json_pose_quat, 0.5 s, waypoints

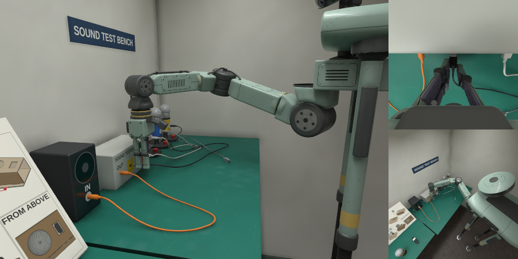R 699 269 860, 0 0 -100, 25 -97 0, 15. Base. Camera 169 897 1145, 47 -86 -22, -88 -48 -1
{"arm": {"position": [0.699, 0.269, 0.860], "rotation": [0.001, 0.992, 0.128, -0.003], "gripper": 0.015}, "base": [0.000, 0.000, 0.000]}

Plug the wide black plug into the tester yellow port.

{"arm": {"position": [0.703, 0.270, 0.859], "rotation": [0.000, 0.992, 0.130, 0.001], "gripper": 0.000}}
